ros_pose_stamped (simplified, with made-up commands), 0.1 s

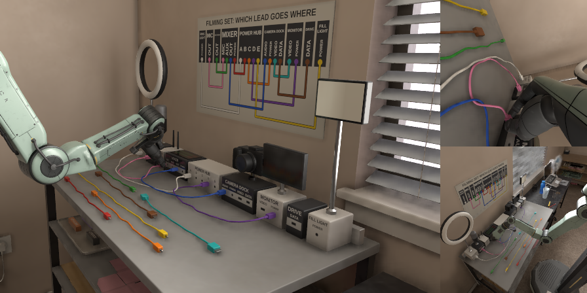R 639 323 845, 53 19 -83, -18 98 11, 0, tips 20 43 149, 22 69 151, 8 54 76, -14 52 68. Base. Camera 209 -1006 1217, 44 87 -22, 89 -45 3
pose: {position: {x: 0.6387, y: 0.3229, z: 0.8454}, orientation: {x: -0.071, y: 0.953, z: 0.077, w: 0.283}}
gripper: {position: 0.0000}
thumb: {thumb_x: 0.0200, thumb_y: 0.0434, thumb_z: 0.1490}
index: {index_x: 0.0223, index_y: 0.0693, index_z: 0.1510}
middle: {middle_x: 0.0085, middle_y: 0.0542, middle_z: 0.0757}
ring: {ring_x: -0.0142, ring_y: 0.0518, ring_z: 0.0677}
base: {forward: 0.0000, left: 0.0000, turn_left: 0.000}

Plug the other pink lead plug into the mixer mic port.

pose: {position: {x: 0.6420, y: 0.3238, z: 0.8444}, orientation: {x: -0.070, y: 0.953, z: 0.077, w: 0.284}}
thumb: {thumb_x: 0.0225, thumb_y: 0.0719, thumb_z: 0.1375}
index: {index_x: 0.0268, index_y: 0.0408, index_z: 0.1385}
middle: {middle_x: 0.0085, middle_y: 0.0542, middle_z: 0.0756}
ring: {ring_x: -0.0141, ring_y: 0.0518, ring_z: 0.0676}
base: {forward: 0.0001, left: 0.0000, turn_left: 0.000}
